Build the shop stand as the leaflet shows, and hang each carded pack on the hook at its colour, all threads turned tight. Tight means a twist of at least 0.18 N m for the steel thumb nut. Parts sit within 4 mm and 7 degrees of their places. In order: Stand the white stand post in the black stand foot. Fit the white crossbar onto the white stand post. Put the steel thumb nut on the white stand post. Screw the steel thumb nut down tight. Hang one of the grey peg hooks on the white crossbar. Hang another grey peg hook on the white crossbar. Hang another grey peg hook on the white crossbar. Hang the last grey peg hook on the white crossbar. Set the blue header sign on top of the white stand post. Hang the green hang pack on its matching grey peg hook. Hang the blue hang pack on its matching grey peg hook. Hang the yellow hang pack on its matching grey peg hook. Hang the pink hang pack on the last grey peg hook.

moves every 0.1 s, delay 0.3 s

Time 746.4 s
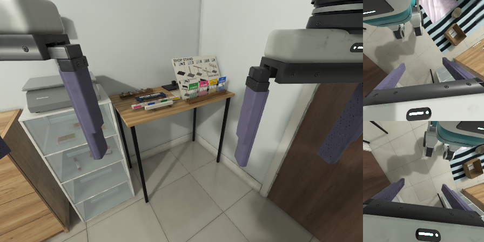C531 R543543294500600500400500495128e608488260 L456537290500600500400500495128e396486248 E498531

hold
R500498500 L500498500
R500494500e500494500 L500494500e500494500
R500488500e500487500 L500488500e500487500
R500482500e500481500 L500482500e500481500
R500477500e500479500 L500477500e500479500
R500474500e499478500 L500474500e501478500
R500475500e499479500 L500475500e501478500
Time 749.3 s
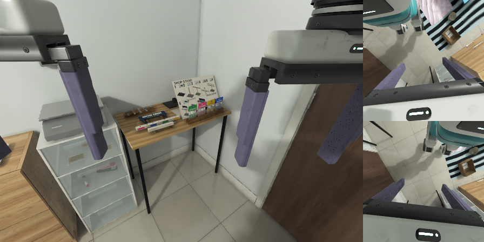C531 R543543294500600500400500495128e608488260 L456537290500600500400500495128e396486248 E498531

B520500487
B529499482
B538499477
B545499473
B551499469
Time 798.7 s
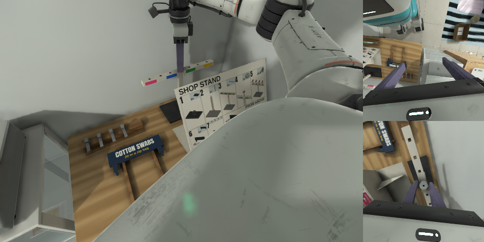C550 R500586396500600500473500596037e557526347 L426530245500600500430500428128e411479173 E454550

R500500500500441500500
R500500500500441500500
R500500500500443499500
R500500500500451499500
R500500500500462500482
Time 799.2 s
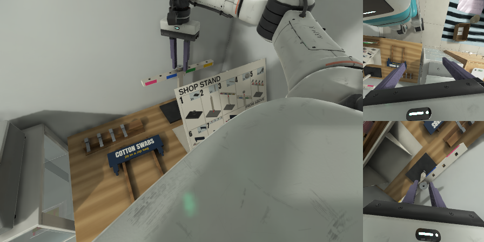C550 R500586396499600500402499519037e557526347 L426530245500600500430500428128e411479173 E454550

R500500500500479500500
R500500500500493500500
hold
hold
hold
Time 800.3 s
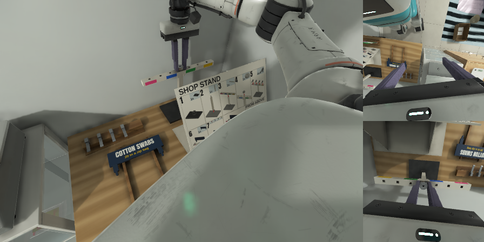C550 R500586396500600500404500471025e557525347 L426530245500600500430500428128e411479173 E454550

R500500500500559500500
R500500500500559500500
R500500500500559500500e499496500
R500500500500559500500
R500500500500557500500
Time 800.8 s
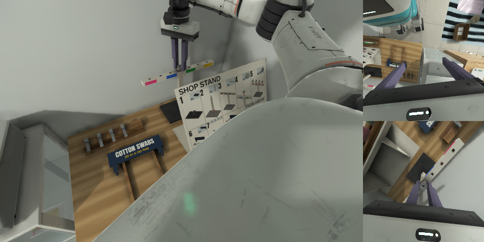C550 R500586396500600500426500568025e557526347 L426530245500600500430500428128e411479173 E454550

R500500500500549500500
R500500500500538500512
R500500499500522500500
hold
hold
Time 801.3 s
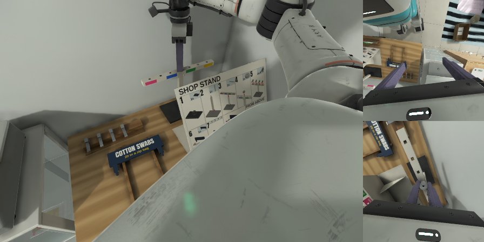C550 R500586396500600500517500599025e557525347 L426530245500600500430500428128e411479173 E454550

hold
hold
R500500500500497500500
R500500500500482500500
R500500500500464500500
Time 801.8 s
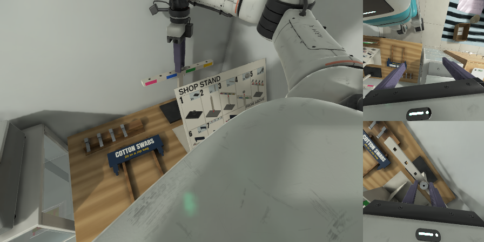C550 R500586396500600500529500596037e557525347 L426530245500600500430500428128e411479173 E454550

R500500500500451500500
R500501500500445500500
R500501500500442500500
R501500500500441499500e499497500
R501500500500441499500
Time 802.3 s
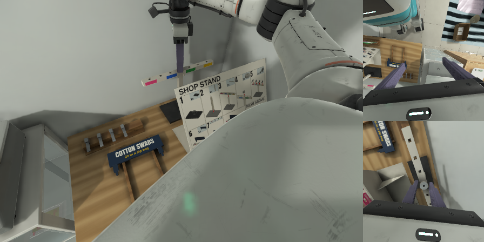C550 R500586396500600500473500596037e557526347 L426530245500600500430500428128e411479173 E454550

R500499500500441500500
R500500500500441500500
R500500500500443500500
R500500500500451500500
R500500500500462500482
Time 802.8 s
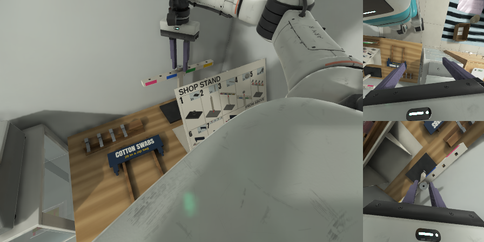C550 R500586396500600500402500519037e557526347 L426530245500600500430500428128e411479173 E454550

R500500500500479500500
hold
hold
hold
hold
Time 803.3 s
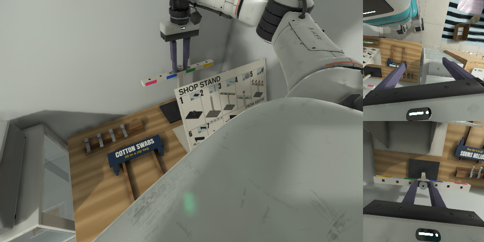C550 R500586396500600500412500453037e557526348 L426530245500600500430500428128e411479173 E454550

R500500500500503500500
R500500500500518500500
R500500500500536500500
R500500500500548500500e499496500
R500500500500555500500
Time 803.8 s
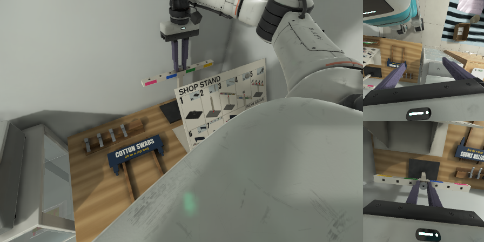C550 R500586396500600500409500458025e557526348 L426530245500600500430500428128e411479173 E454550

R500500500500558500500
R500500500500559500500
R500500500500559500500
R500500500499559500500
R500500500499559500500
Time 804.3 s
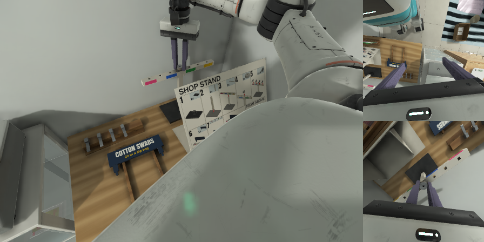C550 R500586396500600500413500550025e557525347 L426530245500600500430500428128e411479173 E454550

R500500499500557500500e500497500
R500500499500549500500
R500500499500538500500
R500500500499522500500
hold
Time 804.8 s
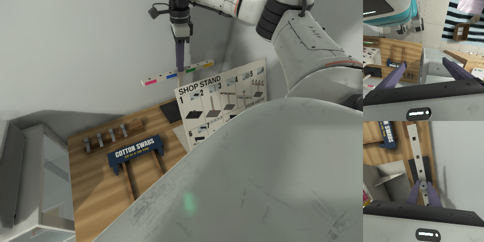C550 R500586396500600501503499600025e557525347 L426530245500600500430500428128e411479173 E454550

hold
hold
R500500499500500500512
hold
hold
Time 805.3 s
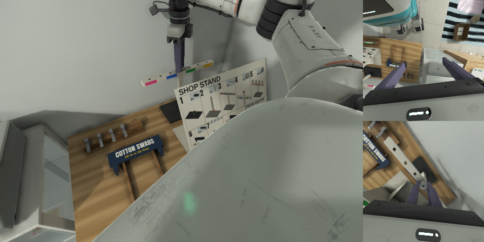C550 R500586397500600500529499596025e557525347 L426530245500600500430500428128e411479173 E454550

hold
R500500500499490500500
R500500500499472500500
R500500500500457500500
R500500500500448500500
